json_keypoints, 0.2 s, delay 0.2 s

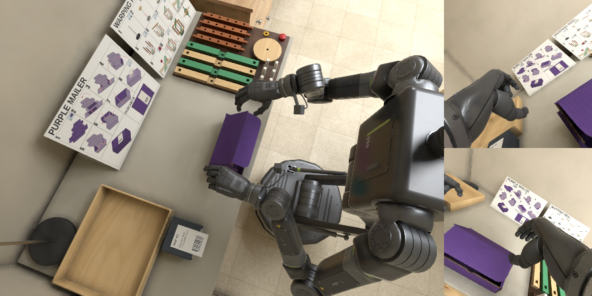R 433 -84 233, 26 23 -94, 95 8 29, 45, tips 15 18 124, 21 78 125, 4 79 125, -12 80 122, -27 82 110. L 482 157 204, 65 -8 -76, -75 12 -65, 31, tips 15 -14 124, 15 -77 125, 6 -44 74, -10 -40 67, -22 -39 60. Base. Camera 403 314 999, 9 -30 -95, -95 -30 0
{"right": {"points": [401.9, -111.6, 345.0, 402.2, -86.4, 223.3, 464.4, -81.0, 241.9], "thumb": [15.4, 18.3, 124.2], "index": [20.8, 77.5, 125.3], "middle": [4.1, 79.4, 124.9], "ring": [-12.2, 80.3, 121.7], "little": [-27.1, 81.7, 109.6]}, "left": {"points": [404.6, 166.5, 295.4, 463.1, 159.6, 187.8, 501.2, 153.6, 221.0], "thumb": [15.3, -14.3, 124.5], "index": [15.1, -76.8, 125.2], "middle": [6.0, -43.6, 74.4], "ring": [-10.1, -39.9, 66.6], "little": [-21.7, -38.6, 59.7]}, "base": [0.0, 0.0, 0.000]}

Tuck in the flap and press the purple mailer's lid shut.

{"right": {"points": [419.0, -94.1, 346.1, 389.6, -48.9, 233.4, 458.8, -43.3, 239.1], "thumb": [14.6, 14.5, 124.0], "index": [20.8, 79.0, 125.1], "middle": [4.1, 79.2, 124.9], "ring": [-12.2, 80.1, 121.7], "little": [-27.2, 81.5, 109.6]}, "left": {"points": [407.6, 208.9, 273.7, 476.4, 188.5, 175.5, 503.9, 183.9, 203.7], "thumb": [14.8, -23.6, 123.5], "index": [15.7, -65.5, 124.3], "middle": [5.8, -43.5, 74.1], "ring": [-10.3, -39.9, 66.1], "little": [-21.0, -39.1, 59.2]}, "base": [-0.2, 0.0, -0.001]}
